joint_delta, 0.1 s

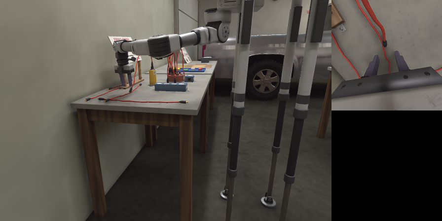R joints -55 81 90 96 -89 -87 61, 760 25 868, -3 -15 -99, -98 20 0, 44. Torso joints 664. Base. Camera 195 1185 1102, 26 -92 -31, -97 -26 -3

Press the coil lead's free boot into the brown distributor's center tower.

R505493507497509506511500
